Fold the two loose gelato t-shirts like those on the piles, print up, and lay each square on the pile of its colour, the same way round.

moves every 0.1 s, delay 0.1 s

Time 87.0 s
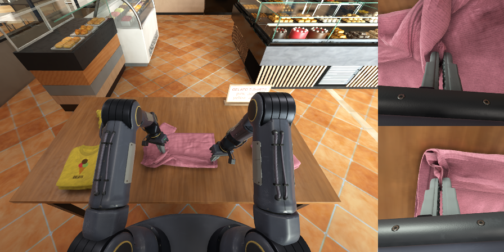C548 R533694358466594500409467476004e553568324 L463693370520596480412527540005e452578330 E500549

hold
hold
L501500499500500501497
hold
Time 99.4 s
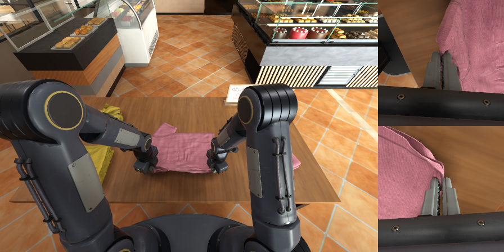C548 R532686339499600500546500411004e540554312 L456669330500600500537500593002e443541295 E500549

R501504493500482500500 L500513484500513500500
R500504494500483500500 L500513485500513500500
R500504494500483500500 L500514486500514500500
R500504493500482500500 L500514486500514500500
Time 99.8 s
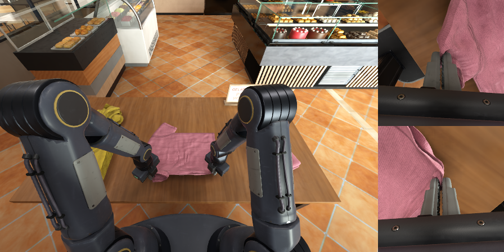C548 R532688336500600500566500425004e541555313 L456674324500600500554500584002e443543298 E500549

R500504494500482500500 L500514486500514500500
R500504494500483500500 L499512486499513500500
R501504494500483500500 L499511486497512500500
R501503494500482500500 L500511486496511500500
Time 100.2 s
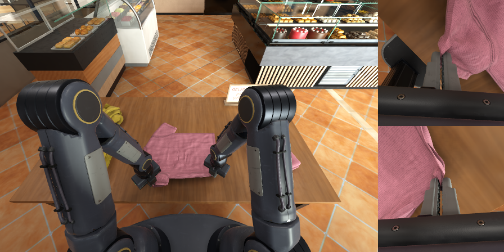C548 R532690334500600500583500444004e542556315 L456680319500600500570500571002e446545303 E500549

R500503494500482500500 L500511486496511499500
R500503494500483500500 L500509486496511499500
R500503494500484500500 L499508487496510500500
R500502495500488500500 L500506490497507500500
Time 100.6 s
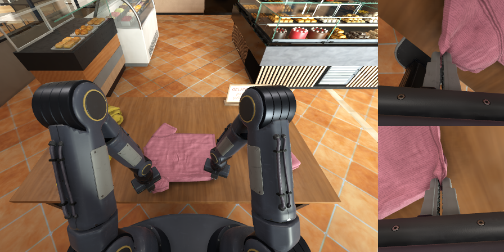C548 R532692332500600500594500467004e543557316 L456685313501600494581503559002e445549307 E500549

R500501496500491500500 L500504493497505500500
R500500498500495500500 L500502496
hold
L500499499500501500500
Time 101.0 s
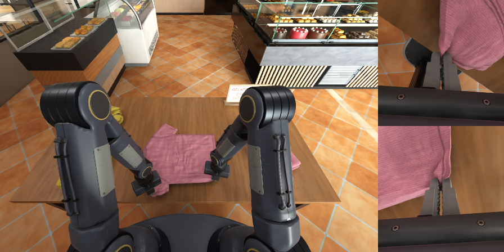C548 R532693331500600500598500480004e543558316 L456687310500599490585506553002e445551310 E500549

hold
hold
hold
R500499500501502500500 L500498502501498500500
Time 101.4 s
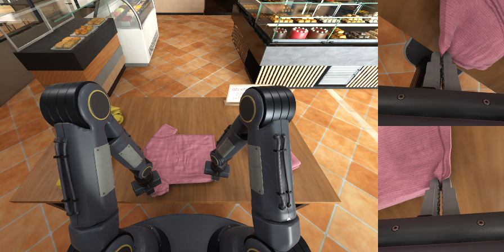C548 R532693331500600500598500480004e543558316 L456687310500599490585506552002e445551310 E500549

R500498501501506500500 L500496505501495500500
R500497503500510499500 L501494509501492501500
R501497504500513500500 L501493512502490501500
R501496505500516500500e504499500 L501491514502489501500
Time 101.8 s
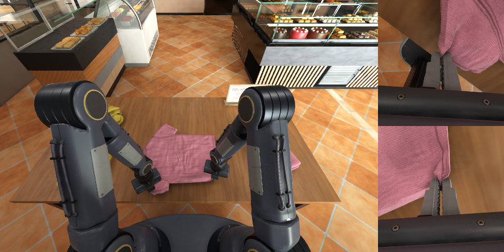C548 R532692332500600500595500468004e542557315 L456685314500600491580505560002e444550308 E500549

R501496506500517500500 L501490516503487501500e493495493
R500495506500518500500 L501489516502486501500e494495493
R500496506500518500500 L501489516502486501500
R500495505500518500500 L501489515502487501500
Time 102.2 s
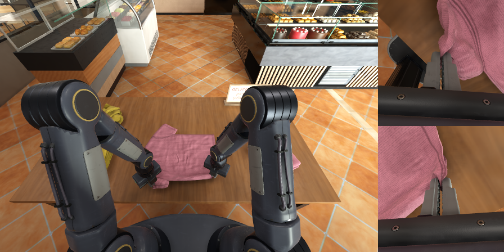C548 R532690334500600500585500448004e543557315 L456681320500600494568504573002e442548306 E500549

R500496505500518500500 L501488516503486501500
R500496505501518500500 L501488515503486500500
R500496505501518500500 L500488515502486500500
R500496505500519500500 L500489515502486500500
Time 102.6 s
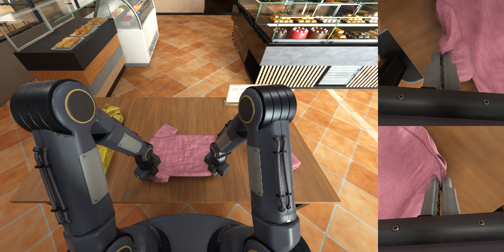C548 R532689337500600500569500428004e542556314 L457677327500600498553502585002e443545302 E500549

R500496505500518500500 L501489514502486500500
R501496504500518501500 L501489514502486501500
R500496504500518502500 L501489514501486501500
R500496504499518503500 L501489514501486500500
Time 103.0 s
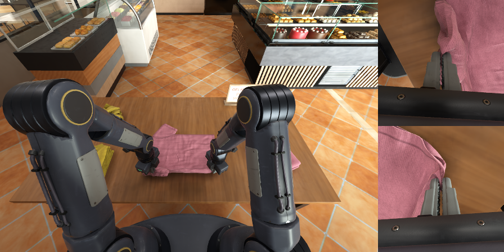C548 R532687339499600500547501412004e541555313 L457672333500600500534500594002e443544300 E500549

R500497504499517504500 L501489513500486500500
R500497504499517504500 L501490512500487500500
R501497504499518504500 L501491513500487500500
R501497504499518504500 L500494513500486500500
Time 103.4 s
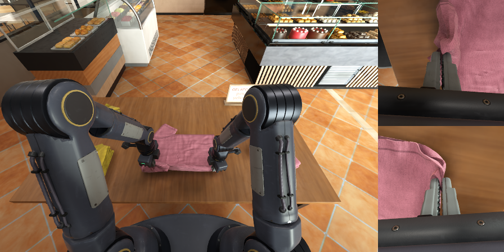C548 R532686341494600499524501403004e543555314 L457668339500600500516500599002e445543299 E500549

R501498504499518504500 L500496512500486500500
R500500504499517504500 L501500512500487498500
R500501504498517503500 L500503512500488497500
R501502504498517503500 L499507511500488497500
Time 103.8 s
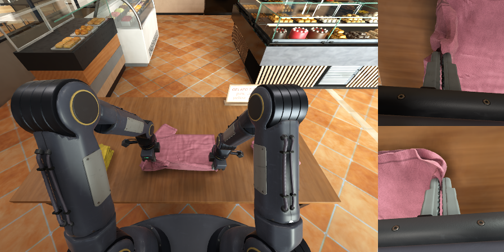C548 R532686343488599500499500400004e547555314 L457667345502600500496501600002e446544300 E500549

R501502504498518503500 L500510511500488497500
R501503504498518504500 L500511511500487496500
R500504504497517504500 L500512510499488496500
R500504503497517504500 L500512511499488496500
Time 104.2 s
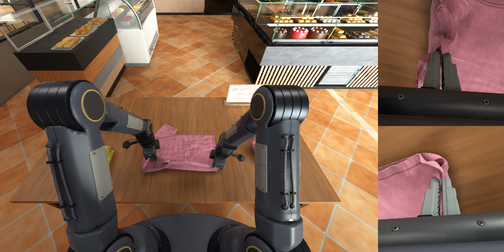C548 R533688345483598500471495404004e550557316 L457672350508600499476502597002e445549307 E500549

R500503503497517503500 L500512511499488497500
R501503503497518503500 L499511511499487497500
R501503504496518503500 L499510511498487497500
R501503504496517504500 L500510511497488497500
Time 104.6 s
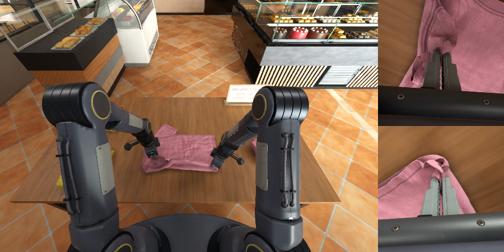C548 R533689347479598500451489413004e551559317 L457677354512599499462505592002e444552311 E500549

R500503504496517504500 L500511511496488497500
R501503503496517503500 L500511511496488497500
R501503503495517503500 L499511512497488497500
R501503503495517503500 L499511512497487497500e492516513
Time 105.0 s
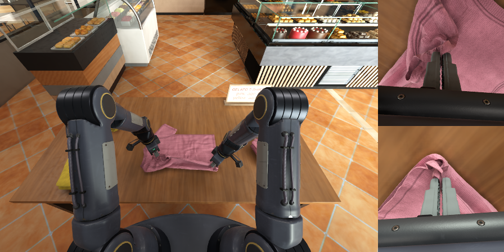C548 R533691349473596500430480431004e554562320 L457682360517598496445513582002e443560318 E500549

R501503503495518503500 L499511512496487497500e492517513
R500503503495517503500 L500511512496487497500e496518513
R500503504495517502500 L500511512496487497500e499518513
R501503504495517502500 L499512512495487497500e499519513
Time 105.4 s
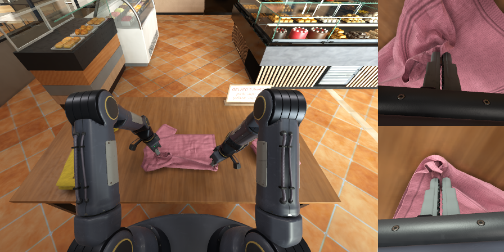C548 R533692350469595500418473449004e555563321 L457686365522597494433520572002e441565322 E500549

R501504504495517502500 L499512512495487497500
R501504503495516502500e502507504 L499511512495487497500
R501503502495514501500e501505504 L500509510496489497500
R500501502496511501500 L500507508497492498500
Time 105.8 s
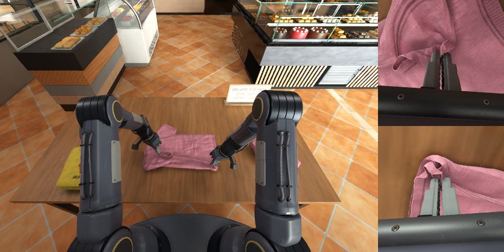C548 R533694352467594500410468471004e555565322 L457691370527596491422528556002e441572327 E500549

R500501502498507501500 L500505505498494499500
R500501500499504500500
L500500500
hold
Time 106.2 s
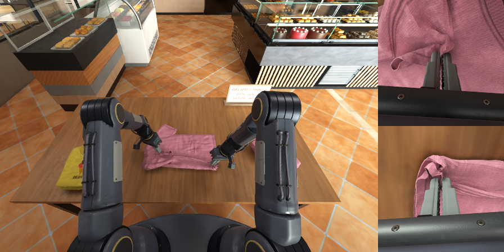C548 R533695353466594500408467481004e555567323 L457694372530595490419530550002e440576329 E500549

hold
hold
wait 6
R500499499501497500500 L501496497501502501500
R500498498502494499500 L502493494503505501500
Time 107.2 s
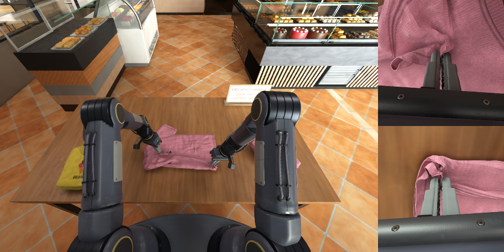C548 R533695353466594500408467480004e555566323 L457694372529595490419530550002e440576329 E500549

R500496496504489499500 L503489490505508502500
R500495495505486498500 L503487487506511503500
R500495495506484498500 L504486486507512504500
R499495495506483498500 L505485485507513504500
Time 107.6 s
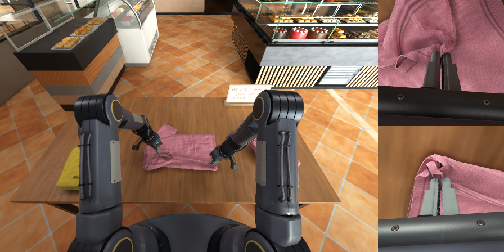C548 R533693352468595500412470463004e555565322 L458689368525597494426523563002e441570326 E500549

R499495495505483498500 L504485485507513503500
R499494495505483498500 L503485486507514503500
R499494495505482497500 L503486486505514503500
R500495495505482497500 L503486485503514504500
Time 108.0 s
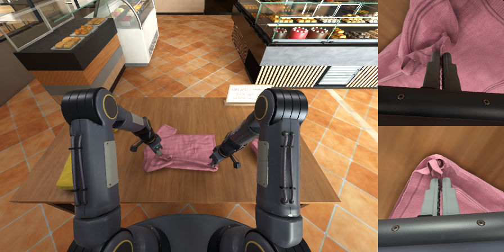C548 R533691350471596500423476440004e555563321 L460683362520598499438513578002e442562320 E500549

R500496494505482497500 L502486485503514504500
R500495494505483497500 L502486485502515504500
R500495494505483496500 L502487485502515503500
R500495494504482496500 L502487485502514503500
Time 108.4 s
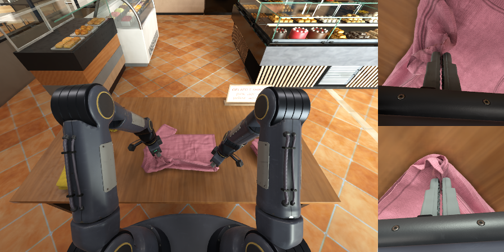C548 R532689348475597500440485421004e554560319 L461678356514599499456507589002e444555314 E500549

R499496494504482496500 L501488485502514504500
R500496494504483496500 L502489486502514504500
R500496493504483496500 L502490485501514504500
R500496493503482496500 L501490485501514504500
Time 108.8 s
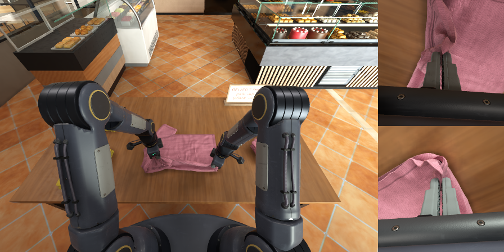C548 R532688346481598500462492408003e551558317 L461673351509600500474502597002e446550309 E500549

R499496493503482496500 L501490485500514504500
R499496493503482496500 L501490486500514504500
R500497493503482496500 L500493485501514504500
R500498493502482496500 L500494485501514504500
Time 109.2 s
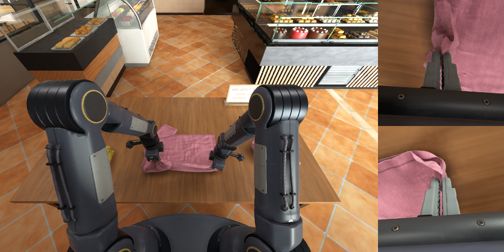C548 R532687343487599500486498401003e548556315 L462669345504600499494501600002e448546304 E500549

R500499493502483496500 L501497485500513503500
R500500492502482496500 L501500484500513502500
R500502491501482496500 L501504483500512500500
R500503491501482495500 L501506483500511500500
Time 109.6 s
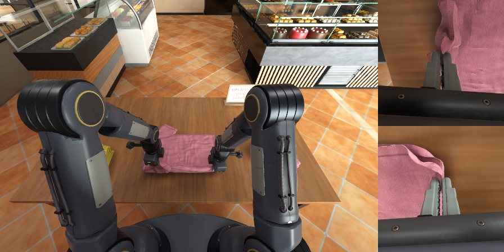C548 R532687340492600500512501401003e544555313 L462669339500600500513500599002e449544300 E500549

R500504492501483495500 L500509484500510500500
R500505492501484496500 L500510484500510500500
R500505493501487497500 L499509486500508500500
R500503495500491498500 L500507490500506500500
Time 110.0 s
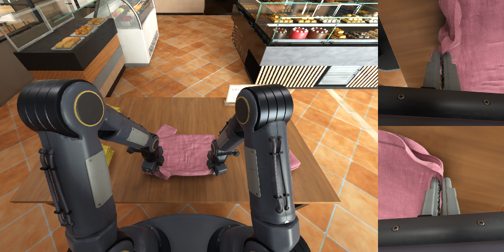C548 R532689337499600500535501406003e540555313 L462673332500600500528500596002e448544300 E500549

R500501497500495499500 L500504495
L500501498500501500500
hold
hold
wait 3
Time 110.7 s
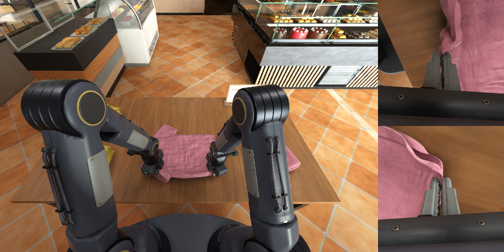C548 R532689336500600500541500409003e538556314 L462674331500600500531500595002e449544301 E500549

R500498501500504501500 L500496503500497500500
R501496503500508502500 L500492507500494500500
R501494505500513503500 L501488511500491500500
R500494506499515504500 L501488513501488500500
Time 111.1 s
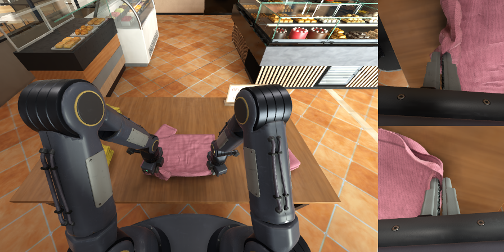C548 R532688337498600500534501406003e539555313 L462672333500600499526500597002e448544300 E500549

R500494507499517504500 L500490515501487500500e498500499
R500496507499517504500 L500493515500487500500
R500497506499517504500 L499496514500487500500
R500498507499518504500 L500498514500487499500
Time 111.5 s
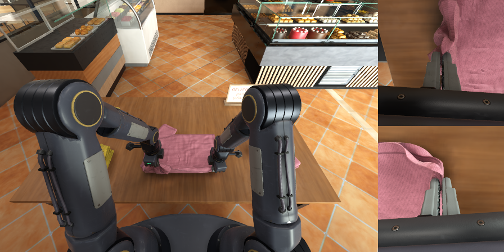C548 R532687340492600500510500400003e543555313 L462669339500600500507500600002e448543300 E500549

R500499506499518504500 L501501514500487498500
R500501506498518504500 L500503515499486497500
R500502506498517504500 L500507515499485496500
R500503506497517504500 L500509514500486496500
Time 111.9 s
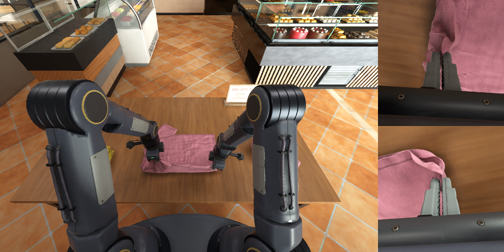C548 R532687343487599500485498401003e546556314 L462669346503600499488501599002e449545303 E500549

R500503505497517504500 L500512514500486497500
R501504505498517503500 L500514513500487497500
R501504505498514502500e507506506 L500514511500488497500
R500504503499511502500e506506505 L500511509500491498500
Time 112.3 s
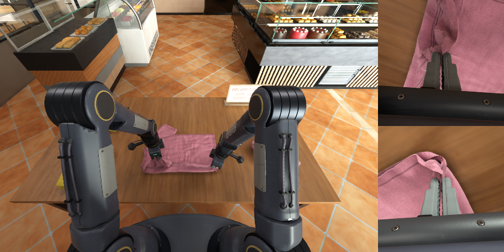C548 R532688346482598500461493408003e549558316 L462675352508600500469503595002e448550309 E500549

R500502501e503504503 L500506504500495499500
R500500499500502500500e501502501
R500499499e500501501
Re499501501
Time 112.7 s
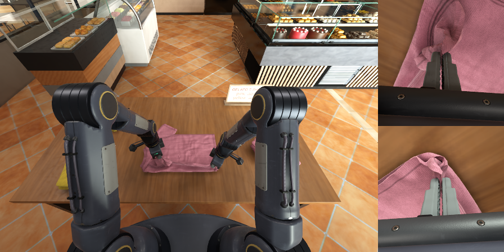C548 R532689347481598500455492411003e551559318 L462677354510600500463504593002e448553312 E500549

hold
hold
R500500500499504501500 L500502503499497499500
R500500502498509502500 L500505507498494498500
R501501504497513503500 L500508511497490497500
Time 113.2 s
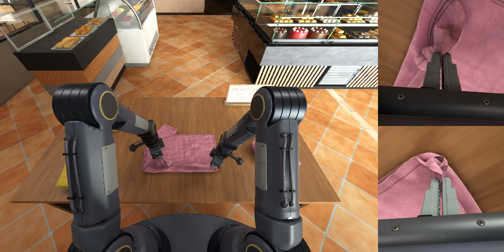C548 R532689347480598500454491412003e551559318 L462678354510599500462504592002e448553312 E500549

R501502505496515504500 L501509513497488497500
R500502505496516504500 L500510513497487497500
R500502505496517504500 L500509513496487496500
R500502505496517504500 L500509513496487496500
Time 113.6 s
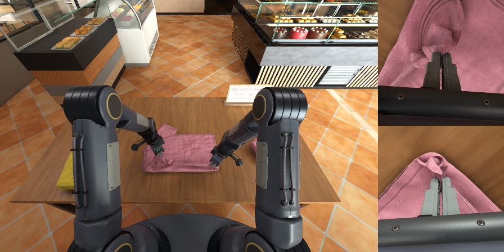C548 R532690349475597500437484424003e553561319 L462682359515599497448510585002e447559317 E500549

R500503505496517504500 L500510514496486496500
R500503505495516503500 L500510513497487497500
R501502505495517502500 L500509513496488497500
R501502505495517502500 L499510513496489497500
